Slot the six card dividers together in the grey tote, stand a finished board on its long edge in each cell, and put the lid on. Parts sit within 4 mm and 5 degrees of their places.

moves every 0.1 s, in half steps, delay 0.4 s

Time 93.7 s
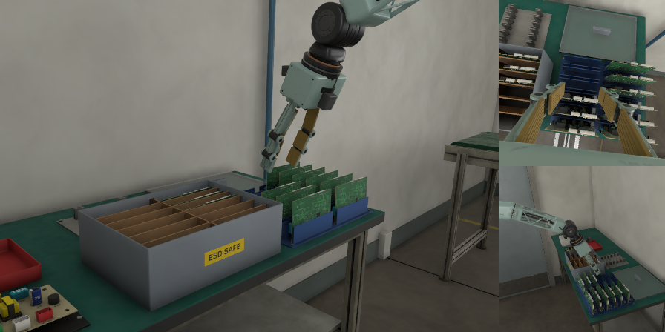C514 R524561516471592527569500572086e621438412

hold
R501516498500502500500
R502530497
R499538497
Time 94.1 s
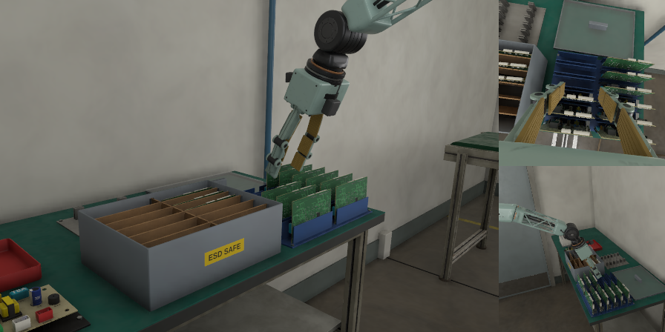C514 R526564518472592527569500572086e621440414

R499530497
R501518498
hold
hold
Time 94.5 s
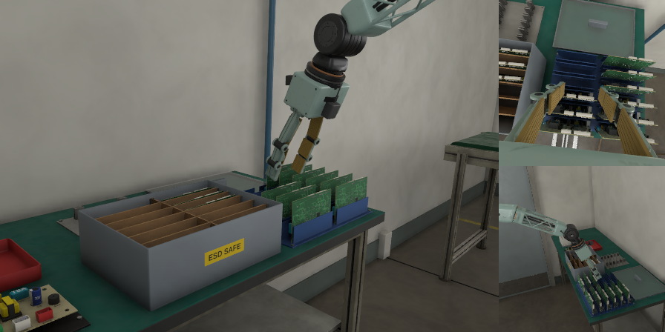C514 R526567518473592527570500571086e620441414

R500500500500500500480
hold
hold
hold
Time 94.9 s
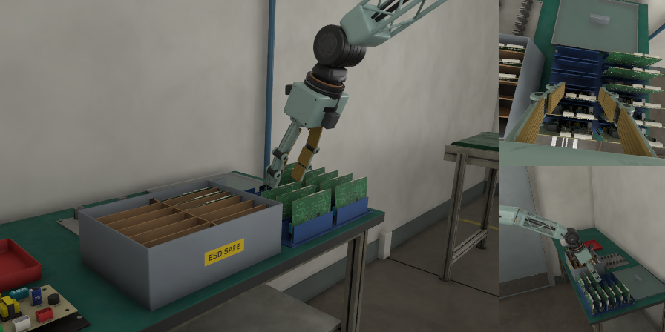C514 R526571518473592527570500571086e620443415

hold
hold
hold
hold
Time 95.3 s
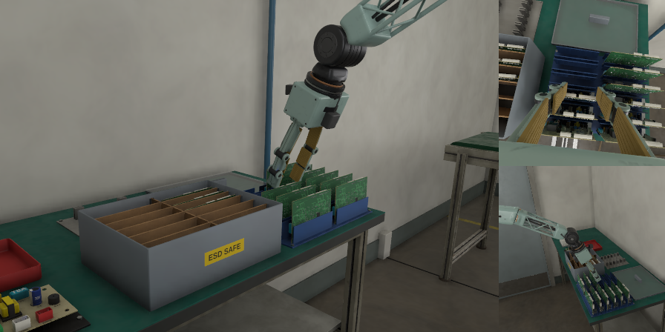C514 R526571518473592527570500571074e620443415

R500476500
R500450500
R498416499
R495400497500500500500
R488396485
R476402471
R458422451
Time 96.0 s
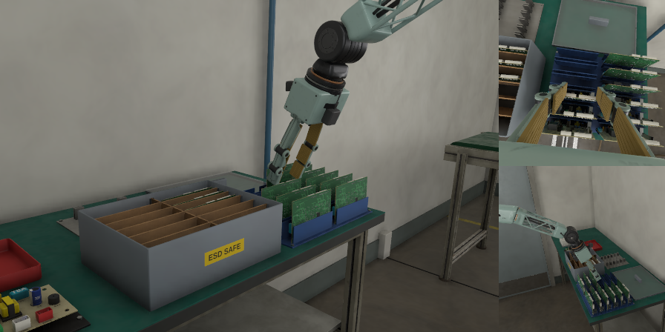C514 R526567518472592528570500571074e620440414

R443448432502500501500
R432474420
R429488417
R427500416499498502500
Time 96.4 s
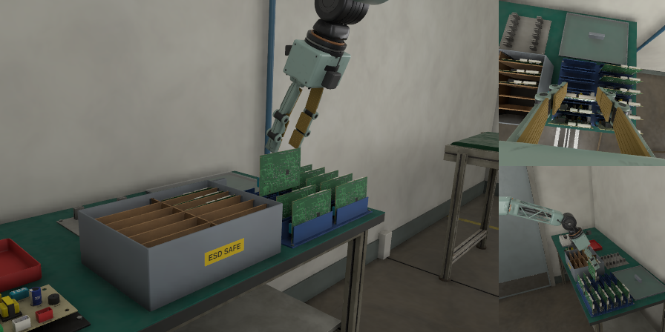C514 R523546515472592528570500571074e623432408

R427500416
R431498418501498503500
R435502422
R451512442
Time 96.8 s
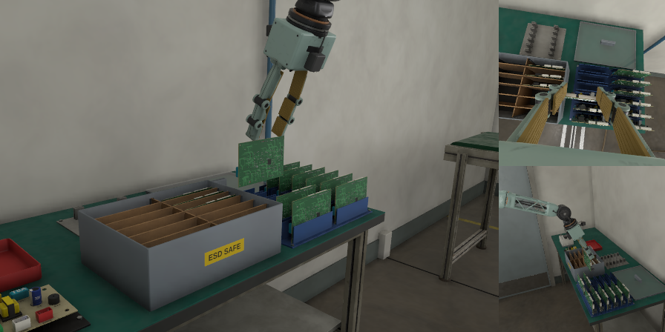C514 R511539499472591529570499571074e617427398

R472520466
R490518487498498503500
R498506496
hold
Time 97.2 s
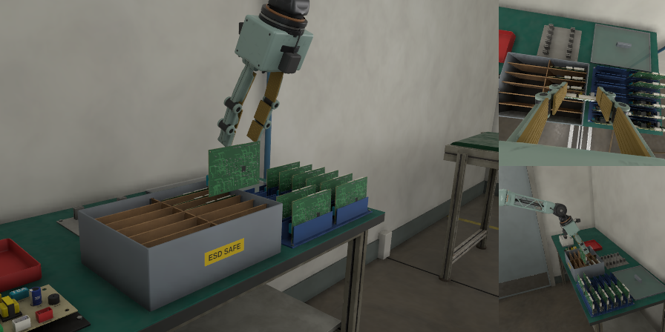C514 R496539482471591530570499572074e610427389

hold
hold
hold
R503512499502502501500
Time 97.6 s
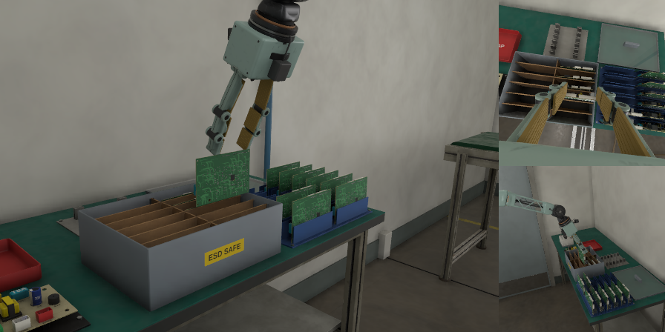C514 R492542478470591529569500572074e608427387

R503528499
R503550499
R503564499
R500574500502498501500
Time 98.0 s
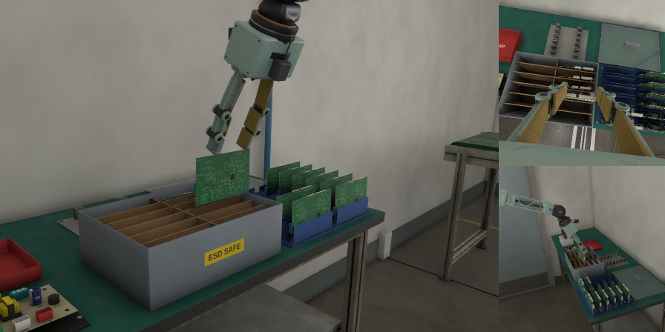C514 R492543478469591529569500572074e608427387

R500576500503496502500
R500570500502496504500
R500558500502496504500
R500544500502496504500
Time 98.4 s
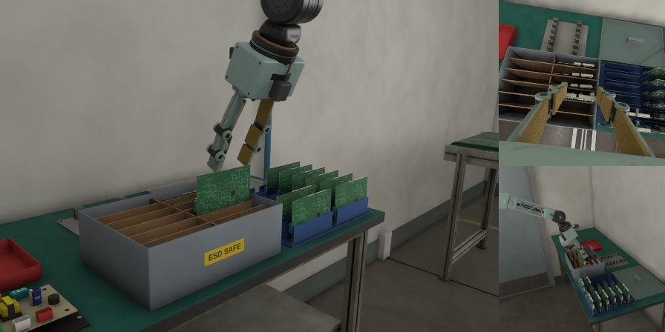C514 R493553478469590530570500572074e607430388

R500534500
R500518500502498501500
R500510500
R500506500
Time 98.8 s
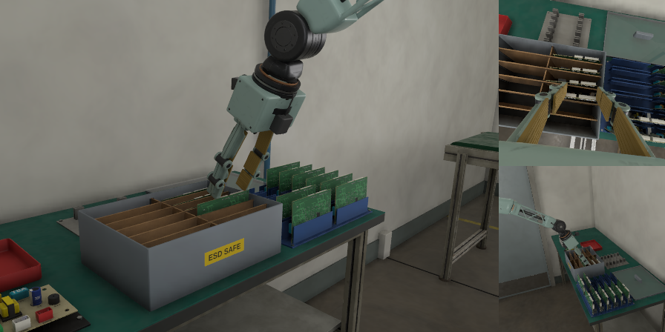C514 R493567478466589531567500574074e604434390

hold
hold
R500502500500500500510
R500502500500500500504
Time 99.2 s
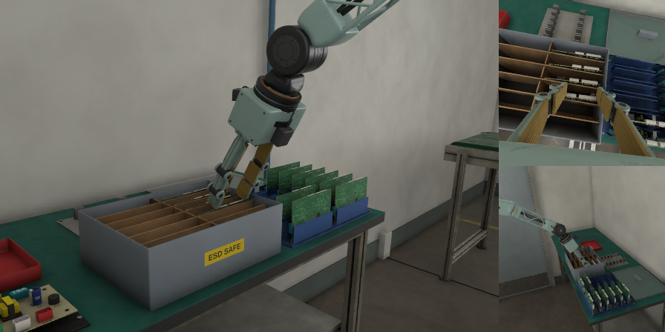C514 R493571478465588532567499575074e603436391

hold
hold
hold
hold
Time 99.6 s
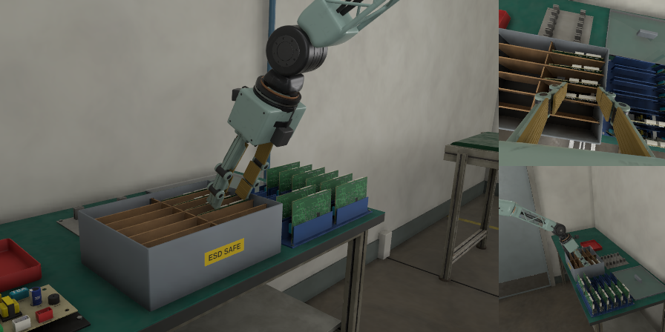C514 R493571478466588531567499575078e603436391

R500498500
R500494500
R502482501
R502466501
R514452511
R535450526498502496500
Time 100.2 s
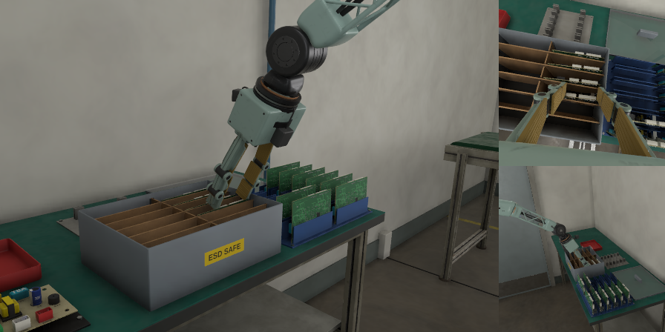C514 R493571478466588531567499575078e603436391

R559462546496502495500
R571480556495502497500
R581496564495502497508
R582502565494502494500
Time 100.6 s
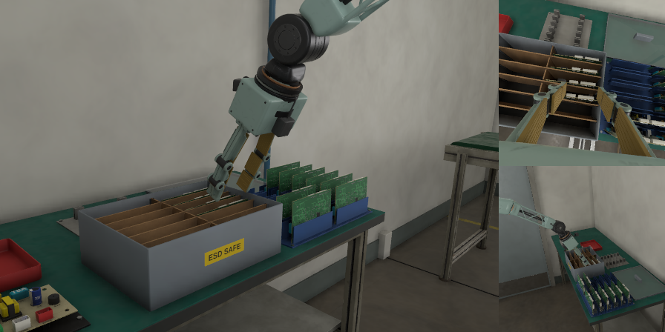C514 R493565478465588532567499575078e605433390

R582502565494502494500
R582500565494504494500
R582500565494504494500
R579502563495504492500
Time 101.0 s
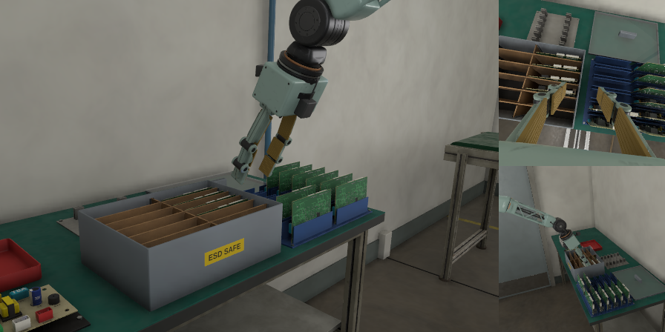C514 R507560489468590530568500574079e613429395

R565512551497502493500
R539526531
R516526512
R503514502
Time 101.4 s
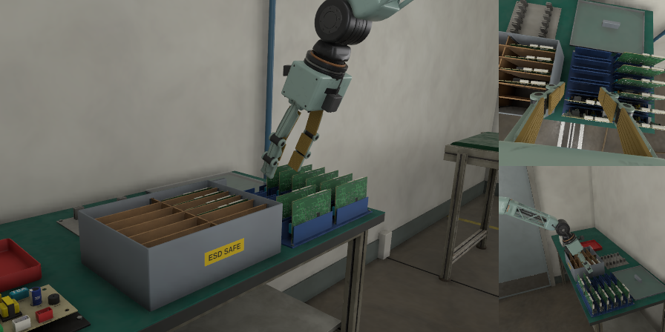C514 R524560503472592526569501572086e621429404

hold
hold
hold
R500516500
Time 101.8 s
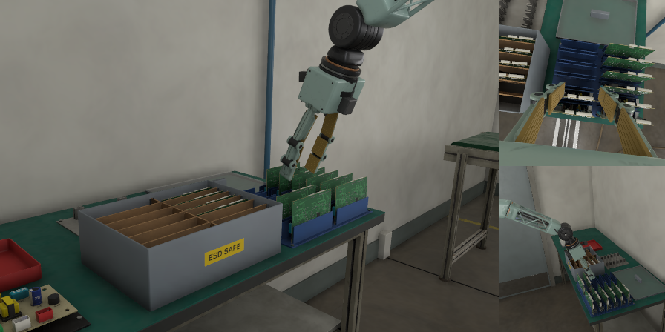C514 R534564510474593524569500572086e625432410

R501530498
R499538497
R499530497
R500518500
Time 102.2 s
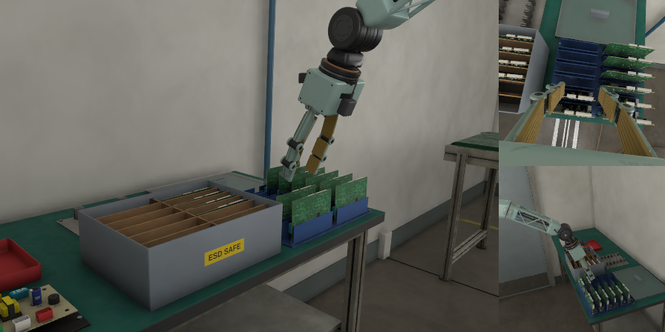C514 R534564510475593525570500572086e625432410

hold
hold
R500498500500500500480
hold
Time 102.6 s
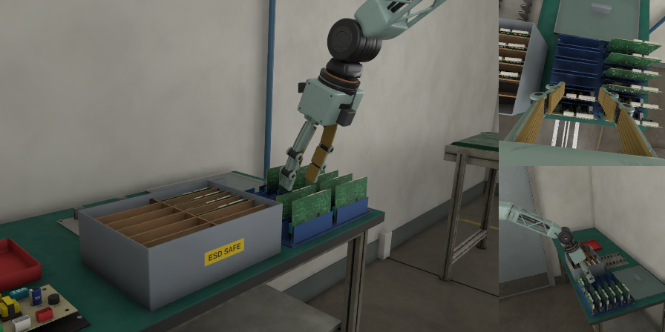C514 R534570510475593525570499572086e623434411

hold
hold
hold
hold
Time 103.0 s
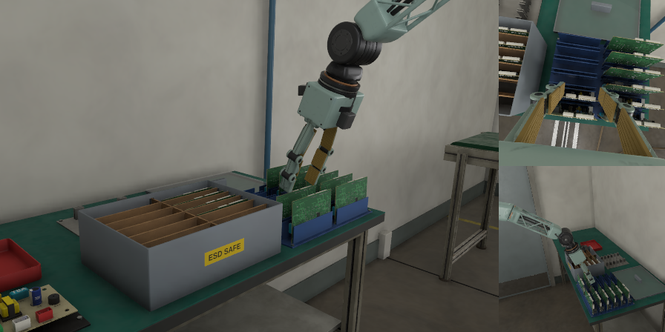C514 R534571510475593525570499572086e623435411

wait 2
R500478500
R500452500
R498418499
R498400496
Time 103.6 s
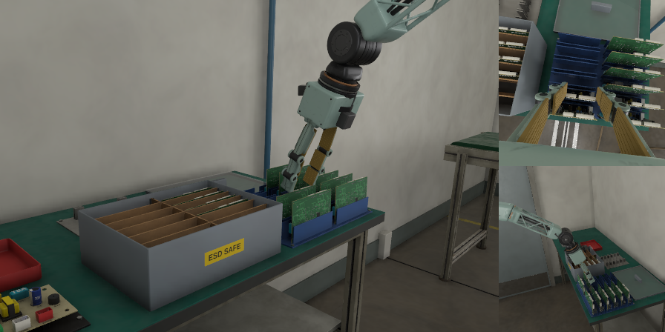C514 R534571510475593525570499572074e623435411

R488394485
R475400473
R455424451
R439448435502500501500
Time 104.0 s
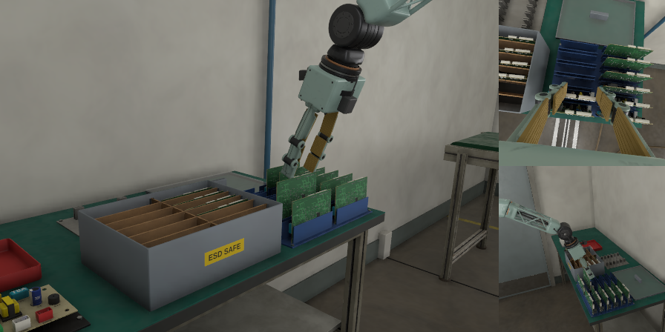C514 R534560510474593526570499572074e625431409

R429472424
R427490420501500503500
R425500419
R426500417501498503500
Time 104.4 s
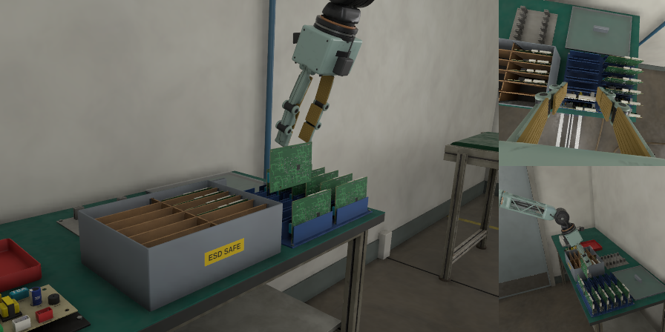C514 R527541503475593525570500572074e626423402

R428498418
R432502423501500503500
R448512443
R469520467
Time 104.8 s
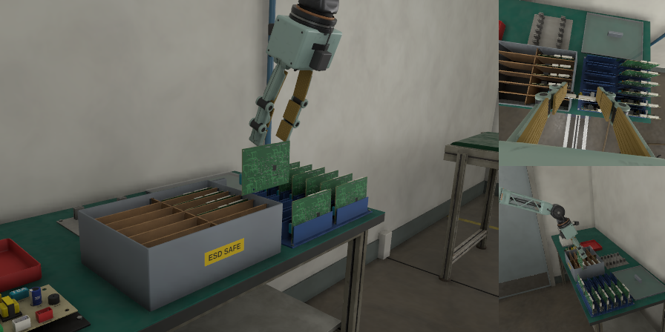C514 R512539486474593527570499571074e619421392

R488518488
hold
hold
hold
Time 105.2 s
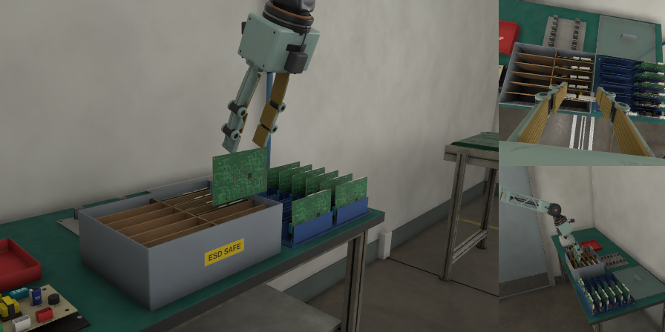C514 R500541472473592528570499571074e612421383

R501512498502498501500
R502528497503498502500
R501550498
R503562499
